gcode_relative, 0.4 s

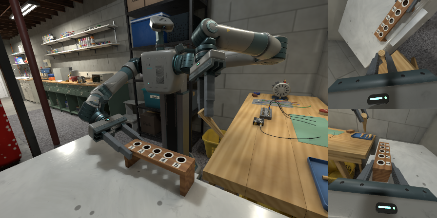R 688 341 63, 0 94 -35, 100 0 0, 60. L 573 523 177, 44 19 -88, -53 -73 -42, 23. Camera 975 659 325, -78 -55 -30, -56 82 -5

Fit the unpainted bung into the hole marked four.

T1 G91 G1 X0.0 Y0.0 Z0.0 A0.0 B0.0 C0.0 S49.8
T2 G91 G1 X39.5 Y-25.8 Z3.8 A-13.6 B-7.9 C15.4 S12.8
